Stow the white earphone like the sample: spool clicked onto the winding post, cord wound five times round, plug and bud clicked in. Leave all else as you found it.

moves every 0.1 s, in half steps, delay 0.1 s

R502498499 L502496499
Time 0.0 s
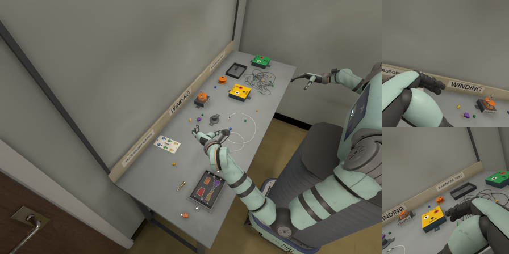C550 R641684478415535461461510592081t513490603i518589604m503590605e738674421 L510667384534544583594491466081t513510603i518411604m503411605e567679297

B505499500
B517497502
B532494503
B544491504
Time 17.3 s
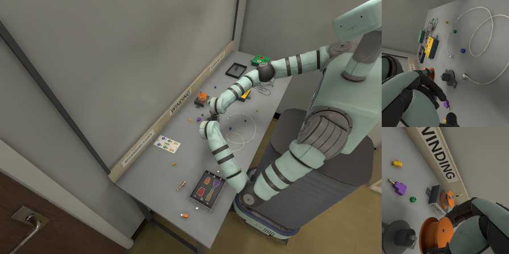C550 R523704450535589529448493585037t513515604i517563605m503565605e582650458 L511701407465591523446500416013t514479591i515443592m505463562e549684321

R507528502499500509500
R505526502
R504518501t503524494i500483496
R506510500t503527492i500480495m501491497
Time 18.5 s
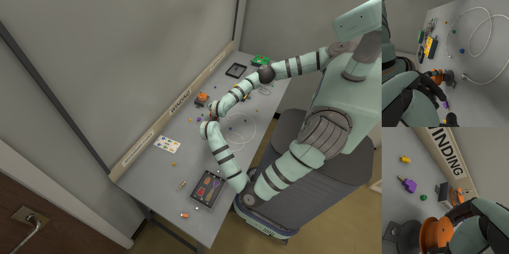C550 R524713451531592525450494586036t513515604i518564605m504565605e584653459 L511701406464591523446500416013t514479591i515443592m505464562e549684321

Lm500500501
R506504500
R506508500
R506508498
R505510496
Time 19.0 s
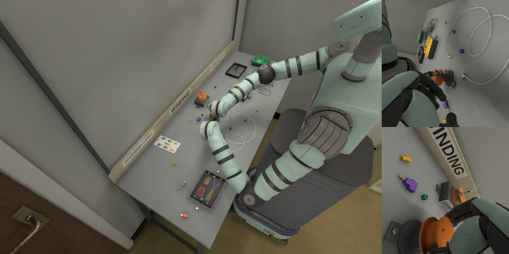C550 R524714451531592524450494586036t513515604i518563605m504565605e584653459 L511701406464591523446500416012t514479591i515443592m505464562e549684321

R506512498
R506510498 Lm500499501
R506510498
R506514498e496500484 Lm500498501
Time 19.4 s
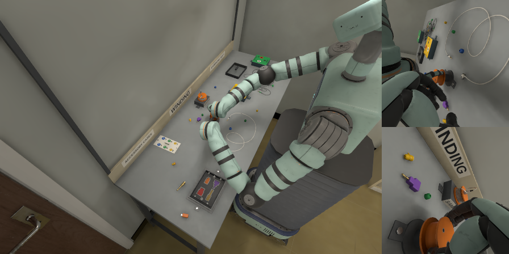C550 R524715451531592523450495587036t512515604i518563605m504565605e584654458 L511702406464591523446500416012t514479591i515443592m505465562e549684321

R506516498t506531490e496496482 Lm500498502
R506520498t504531490i500478494e498500482
R506524500e500506481 Lm501498502
R506528500
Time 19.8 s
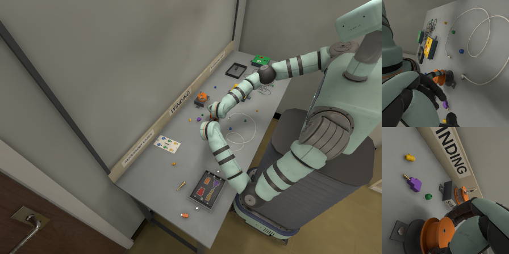C550 R524716451530593523450494587035t511516604i517564605m504564605e583652458 L511701406464591523446500416012t514479591i515443592m505464561e549684321

Lm501497503
hold
hold
Rt504522495i500484497m500493499 Lm500497503
Rt501507499i500495499m500498499
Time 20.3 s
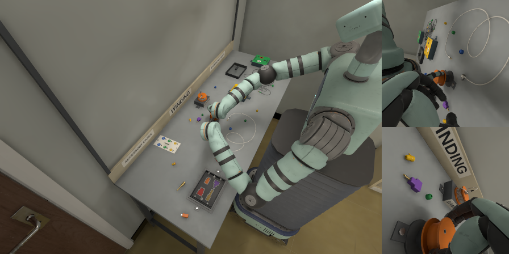C550 R524716451529593523451494587035t510515603i517563605m504564605e583652457 L512701406464591523446500416012t514479591i515443592m505464562e549684321

Rt500499500i500501500m500501500
Rt501499500i501502500m500502500 Lm500496504
Rt501499500i501503501m500502500
Rt502498501i501504501m500503500
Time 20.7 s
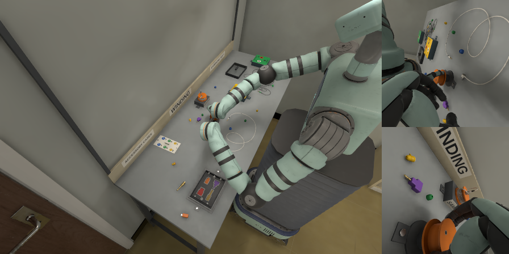C550 R523716451530593523451494587038t508513603i515563604m503565605e583652457 L511701406464591523446500416013t514479591i515443592m505464562e549684321

Rt503493501i501509501m500506500
Rt504487502i502518502m500511501
Rt505481500i502527501m500515500
Rt506481499i503530500m500511500 Lm500498502
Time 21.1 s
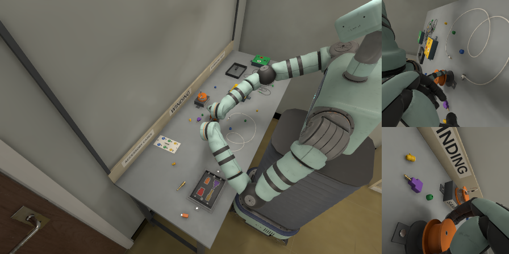C550 R523717451530592524451494587051t510505604i515563603m503573605e583652456 L511701406464591523446500416013t514479591i515443592m505463563e549684321

R509510501t502493500i504532497
R502482499t500501500i503508498
R502452493t499505501i500493501 Lm500499502
R503436486i499489502 Lm500499501
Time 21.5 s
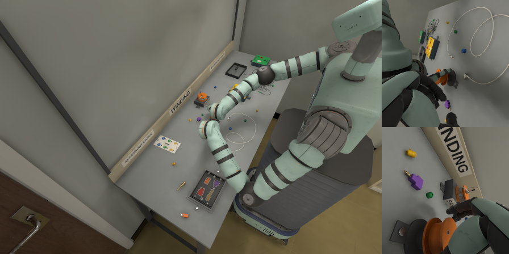C550 R524717452532591526451492587080t514494604i519591603m503582605e583653456 L511700407465591524446501416013t514479591i515443592m505462564e548684321

R500436483 Lm500499501
R498450484i500497501
R500476500 Lm500501499
Lm500502498
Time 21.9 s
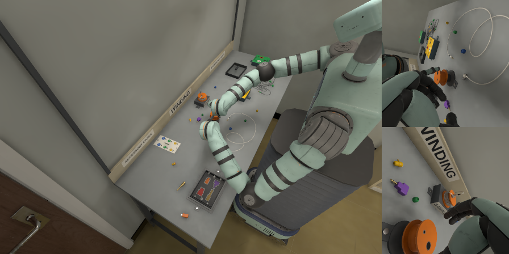C550 R524706450531591528449491586073t513497604i518582605m503582605e582649459 L511701406465591523446501416014t514479591i515443592m505461565e549684321

hold
hold
hold
hold
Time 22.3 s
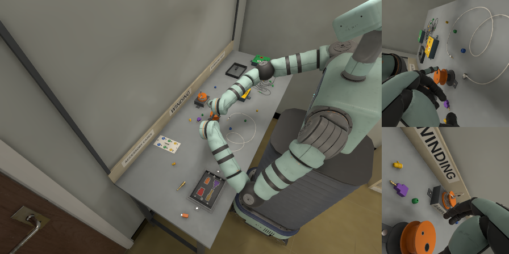C550 R523706450530591528448491585072t513497604i518582605m503582605e582648460 L511701407465591523446500416013t514479591i515443592m505463563e549684321

hold
R505498502
hold
hold
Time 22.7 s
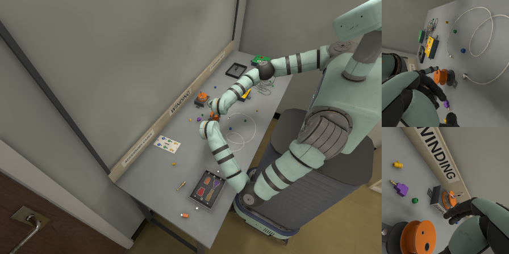C550 R524706450530591528448491585072t513497604i518582605m503582605e582649460 L511701407465591523446500416013t514479591i515443592m505463563e549684321

hold
Rt504502501i500502499
Rt526518500i501511497m500508500
Rt545541490i503527487m500521498
Rt544562474i504533479m500537489
Rt518570461i503525482m501535485
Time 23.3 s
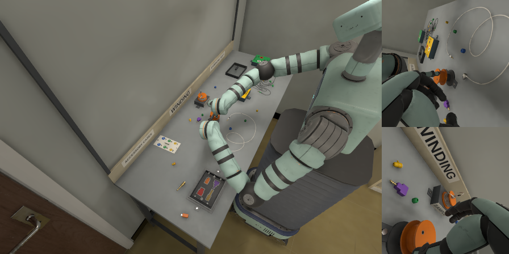C550 R524706450530591528448491585068t537511605i519593602m503590605e582649460 L511701407465591523446500416013t514479591i515443592m505463563e549684321

Rt492557465i502513489
Ri501507493
Rt487512494i500501500m500501498
Rt494497505i495482515m499481511
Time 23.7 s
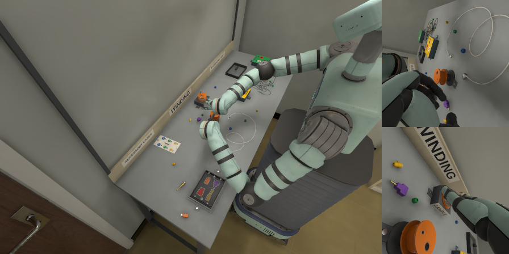C550 R524706450530591528448491585026t555582564i522618584m504624591e582649460 L511701407465591523446500416013t514479591i515443592m505463563e549684321

Rt494483510i492454525m499440512
Rt487471510i493432520m501418484
Rt476463502i497441508m502435464
Rt475467497i500464499m502468460
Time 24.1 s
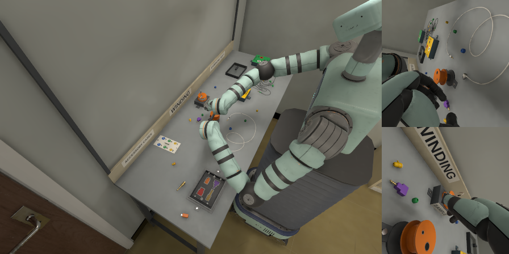C550 R524706450530591528448491585000t543572573i514580607m503568603e582649460 L511701407465591523446500416013t514479591i515443592m505463563e549684321

Rt483479495i500486498
hold
Ri500497499
R505496502498494501500t498498498i500498500
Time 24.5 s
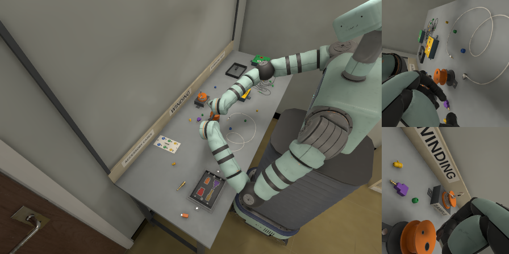C550 R524706450530591528448491585000t520541570i514546606m505536563e582649460 L511701407465591523446500416013t514479591i515443592m505463563e549684321

R509492507496486501500t498497498
R514490514492478503500i501497499
R517490517489472504500
R518488519489468504500
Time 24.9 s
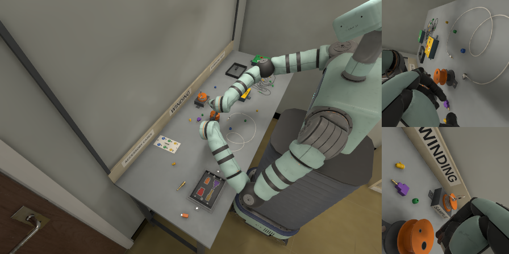C550 R525706451526592527440493580000t518538568i514542605m505536563e584648467 L511701407465591523446500416013t514479591i515443592m505463563e549684321

R518488519487466505500
R518488519487466505500i499501500
R516486520488466502500
R518488519488466502500e536484559 L506498506
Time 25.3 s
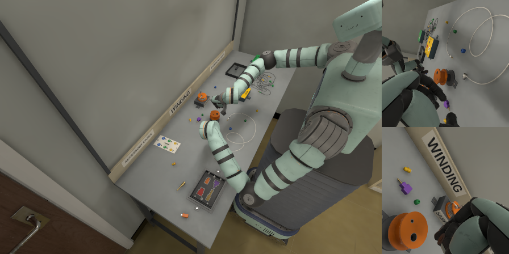C550 R528704455516596524422497563000t518537568i515538604m505536563e591647482 L511701407465591523446500416013t514479591i515443592m505463563e549684321

R518488519487466505500i500503501 L513500519
R516488520487466505500 L524504536
R516488520486468503500 L533508556e512516547
R518488519486468503500i500501500 L540512571e517520558
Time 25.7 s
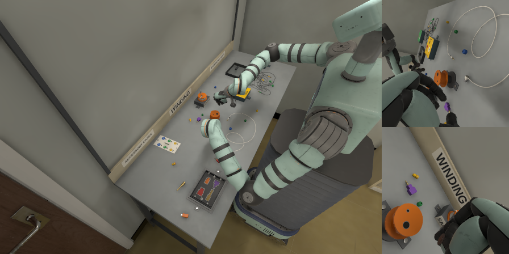C550 R531702459508598519409500540000t518537568i515538604m505536563e600644495 L513702411465591523446500416013t514479591i515443592m505463563e549685324

R518488521487466505500 L547516577e516518562
R516490520487466505500 L541522566e517518553
R516488520486466503500i499504501 L530528547
R515488518486466503500 L518538526
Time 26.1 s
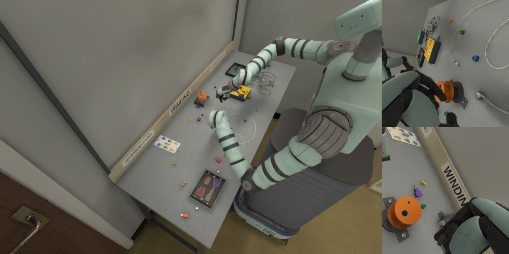C550 R534700464501599510401500516000t518536568i515537604m505536563e611641504 L522706426465591522446500416013t514479591i515443592m505463563e552689337

R514488516487466505500 L510544509
R514488516487466505500i500501501 L504544501
R515488518486466503500 L502536499
R515488518486466503500 L501524497
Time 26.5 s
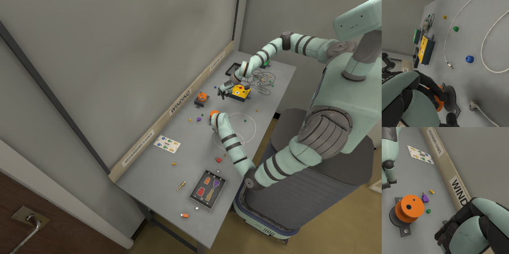C550 R537698467497600500401497490000t518537568i515539604m505536563e621638511 L524716430465591522446500416013t514479591i515443592m505463563e557691339

R515488518487466505500i500501500
R513488519489466504500
R513488519489466504500
R513488519487466505500
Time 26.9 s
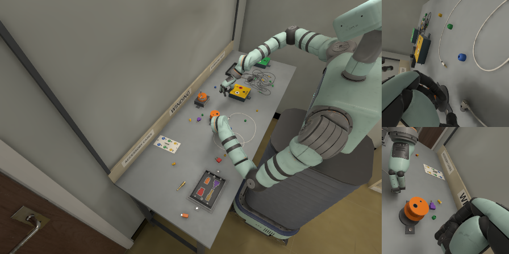C550 R539696471496599489406492466000t518537568i515539604m505536563e626632514 L524719430465591522446500416013t514479591i515443592m505463563e558692339

R513490519487466505500 L500498500
R514490514489468504500
R512490510491472503500
R506492506492482503500
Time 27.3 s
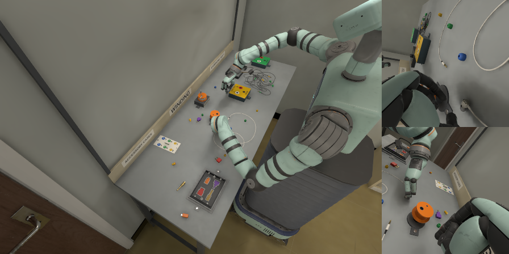C550 R542694475496598479418485445000t518537568i515540604m505536563e630636514 L524719430465591522446500416013t514479591i515443592m505463563e558692339

R504496501496492501500
hold
R501496497
hold
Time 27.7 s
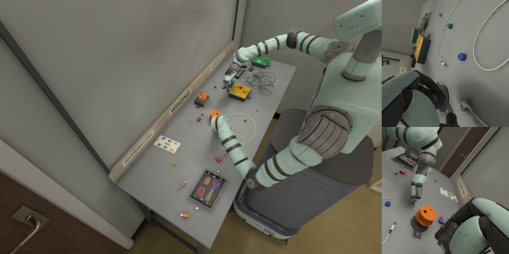C550 R543693477497597476423482439000t518537568i515540604m505536563e631638514 L524719430465591522446500416013t514479591i515443592m505463563e558692339

hold
hold
R499498496
hold
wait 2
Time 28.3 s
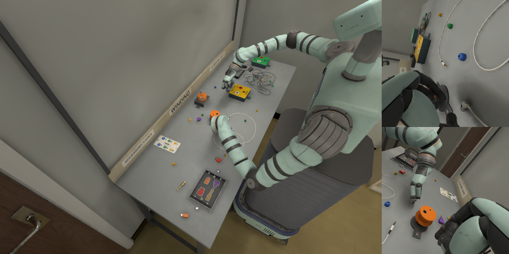C550 R542693476497597476423482439000t518537568i515540604m505536563e630638514 L524719430465591522446500416013t514479591i515443592m505463563e558692339

L504506499
L504516499501502502500
L504522499500504500500
L504520499
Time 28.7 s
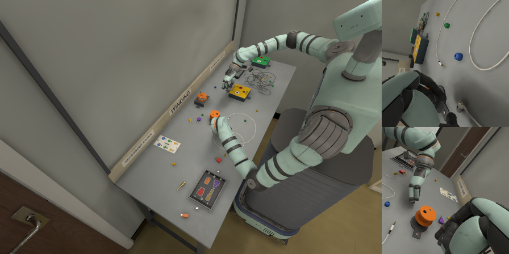C550 R543693476497597476423482439000t518537568i515540604m505536563e630638514 L525722430464591523445500416013t514479591i515443592m505463563e559692339

L501510497e508504505
hold
hold
L502498499
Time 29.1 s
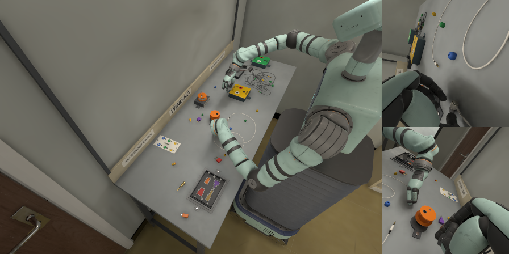C550 R543693476497597476423482439000t518537568i515540604m505536563e630638514 L525724430465591523445500417013t514479591i515443592m505463563e560693339

hold
hold
L500500500
hold
hold
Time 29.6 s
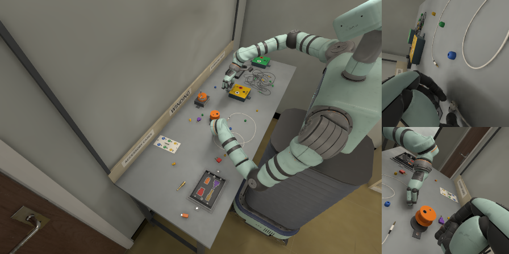C550 R543693476497597476423482439000t518537568i515540604m505536563e630638514 L525725430465591523445500417013t514479591i515443592m505463563e560693339

hold
L501502497
L501506497
L502508499
L502506499
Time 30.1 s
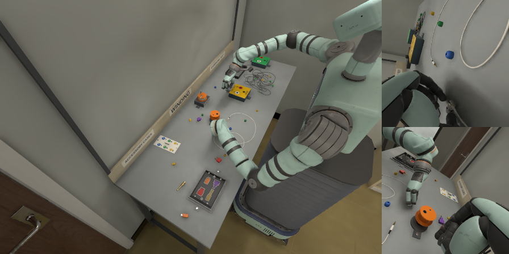C550 R543693476497597476423482439000t518537568i515540604m505536563e630638514 L525726430465591523445500417013t514479591i515443592m505463563e560693339

L501502497
hold
hold
Lt500495500i500505500
hold
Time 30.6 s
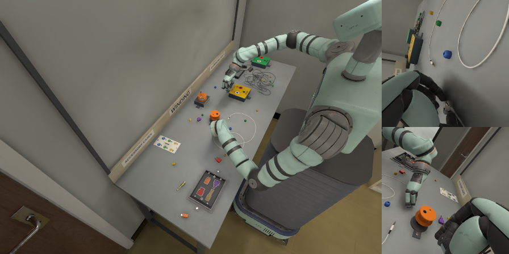C550 R543693476497597476423482439000t518537568i515540604m505536563e630638514 L525727430465591523445500417013t514479591i515443592m505463563e560693339

Li500505500
Li501505500
Li501505500
Lt501498500i501505500
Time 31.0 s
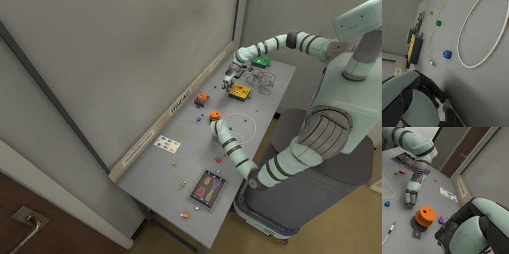C550 R543693476497597476423482439000t518537568i515540604m505536563e630638514 L525727430465591523445500417006t514474591i515448592m505463563e560693339

Lt500498500i500505500
Lt500497500i500501500
Lt500499498i500502498m500500499
Lt501496497i501504497m500500497
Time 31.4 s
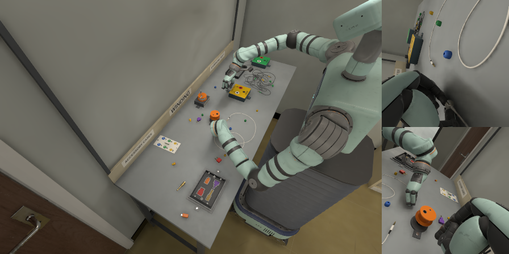C550 R543693476497597476423482439000t518537568i515540604m505536563e630638514 L525727430465591523445500417002t514473591i515453592m505463563e560693339

Lt501494496i501507496
Lt501497498i501504498m500500497
Lt500497499m500500497
Li500503499
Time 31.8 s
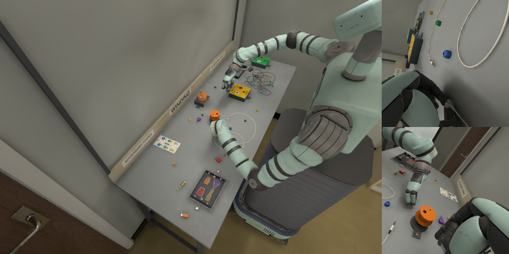C550 R542693476497597476423482439000t518537568i515540604m505536563e630638514 L525727430465591523445500417001t515472590i516454591m505463560e560693339

Lm500500497
Li501504499
hold
Lt501496499m500500498
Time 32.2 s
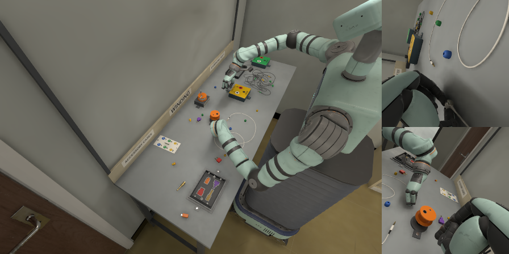C550 R543693476497597476423482439000t518537568i515540604m505536563e630638514 L525727430465591523445500417001t514473590i516454591m505463556e560693339

hold
hold
Lm500499498
hold
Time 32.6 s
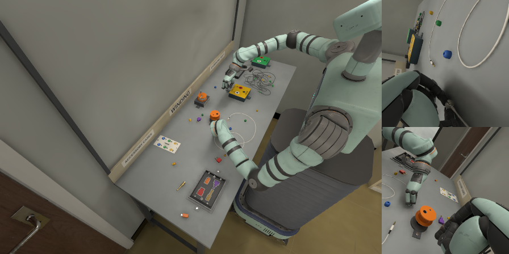C550 R543693476497597476423482439000t518537568i515540604m505536563e630638514 L525727430465591523445500417002t515473590i516454591m505463554e560693339

hold
L502490499
L501482497
L499478498
L500478500
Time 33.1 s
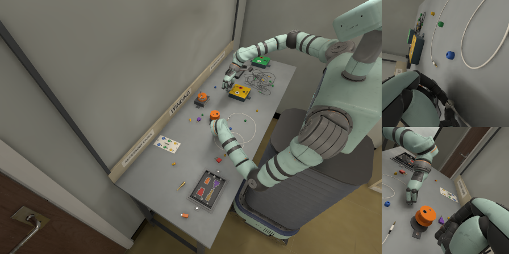C550 R543693476497597476423482439000t518537568i515540604m505536563e630638514 L525725430465591523445500417002t515473590i516454592m505462553e560693339

L502478499
L501478497
hold
hold
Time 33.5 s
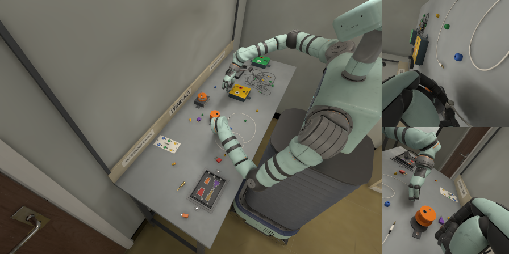C550 R543693476497597476423482439000t518537568i515540604m505536563e630638514 L525721430465591523445500417002t515473590i516454592m505462553e558692339

L500496500
hold
hold
R496500489 L501490496504496494500
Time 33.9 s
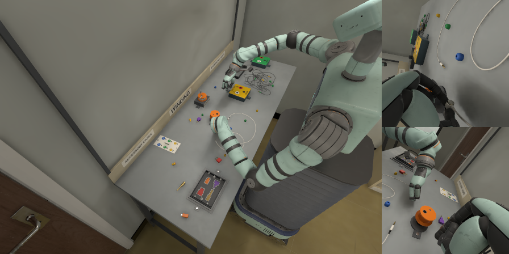C550 R543693476497597476423482439000t518537568i515540604m505536563e630638514 L524721430465591523445500417002t515473590i516454592m505462553e558692339

R490502478 L499480496505490485500
R481502466e471498491 L496472495507484478500
R477504459 L496468495509480473500
R481504464 L495466493509478473500
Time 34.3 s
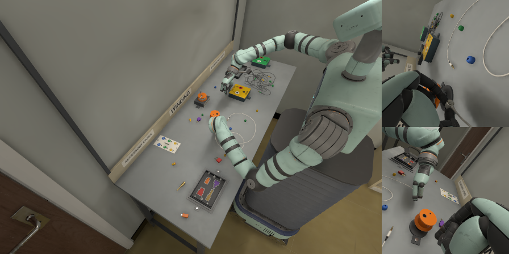C550 R539694471497597476423482439000t518537568i515540604m505536563e627638513 L524717430474594524453510412002t515473590i516454592m505462553e558692339

R486502473 L496466495509478473500
R495498485 L498468494511478471500e507502502
L499470496511478471500
L497474499509480473500
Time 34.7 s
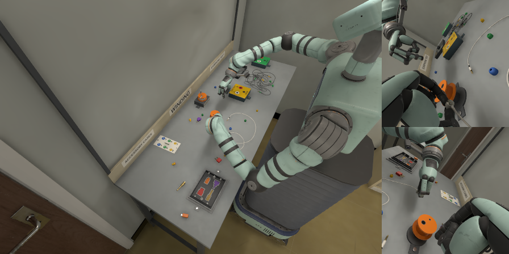C550 R537695467497597476423482439000t518537568i515540604m505536563e623639511 L524710429491595528472525407002t515473590i516454592m505462553e558692338

R502498499 L498480501509480473500
L499484503509478473500
L498488505509478473500
L498492507509478473500
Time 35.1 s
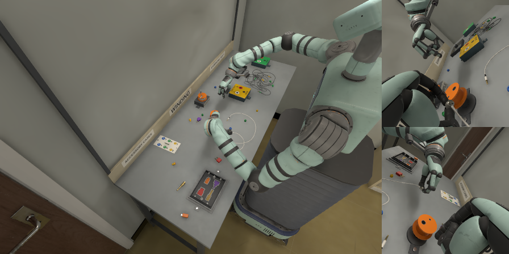C550 R537695467497597476423482439000t518537568i515540604m505536563e623639511 L523706430506594535494535407002t515473590i516454592m505462553e560693338

L499498509509478473500
L502502510509480471500
L502502512511480471500
L502500512511478473500e508504497
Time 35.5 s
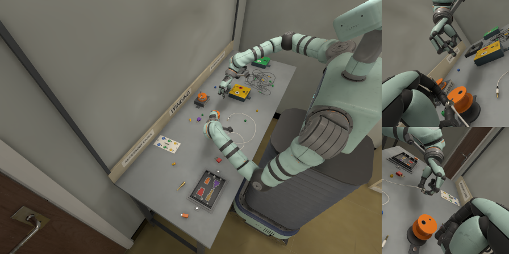C550 R537695467497597476423482439000t518537568i515540604m505536563e623639511 L523706433519588543517540410002t515473590i516454592m505462553e563694340

L502502510509478473500e500500487
L500502511509478473500e501500491
L502502510509478473500e510504498
L502502510509478473500e511504500
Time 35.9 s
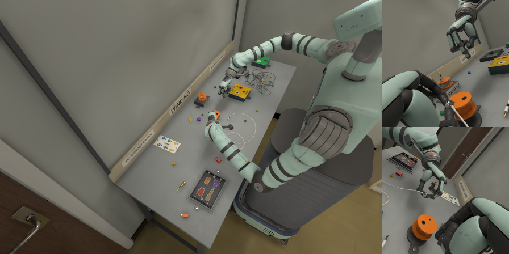C550 R537695467497597476423482439000t518537568i515540604m505536563e623639511 L524707436529579553540540418002t515473590i516454592m505462553e565695339

L502502512509478473500e508502497
L502502512509480473500e504500494
L502502510509480473500e505502496
L502502510509478473500e514506503
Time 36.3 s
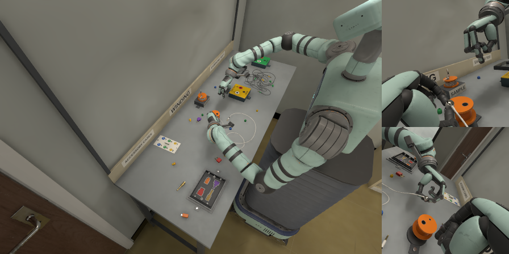C550 R537695467497597476423482439000t518537568i515540604m505536563e623639511 L524708439535569563560535428002t515473590i516454592m505462553e567695338

L504502511511478471500e517506505
L504502511511478471500e514504503
L502502510509478473500e511502502
L502502510509478473500e512502504
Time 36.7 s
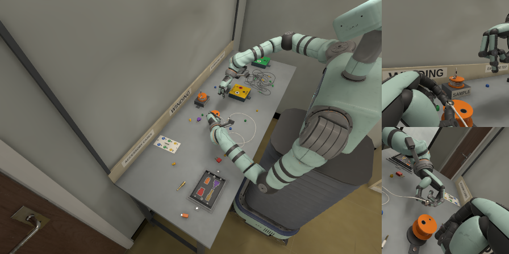C550 R537695467497597476423482439000t518537568i515540604m505536563e623639511 L524708442538555574578524442002t515473590i516454592m505462553e570696338

L504502511509480473500e513504506
L503502509507482478500e511504507
L503502508507486483500t502496498i500504498e506502504
L503498503503492490500e501500502
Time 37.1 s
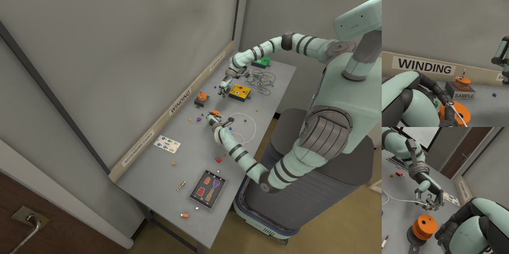C550 R537695467497597476423482439000t518537568i515540604m505536563e623639511 L525709445536544583589512455002t515473590i516454592m505462553e573697339

hold
L501498497500500500500
hold
hold
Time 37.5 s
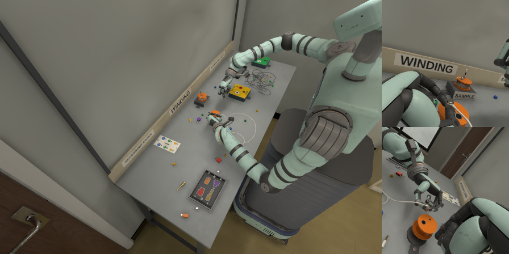C550 R537695467497597476423482439000t518537568i515540604m505536563e623639511 L525709445535542584590510457002t516473590i516454591m505462553e573697339

L505498507503500501500
L509498518504500505500e490498508
L511500524505500507500e481496507
L511500524506500504500e479494506
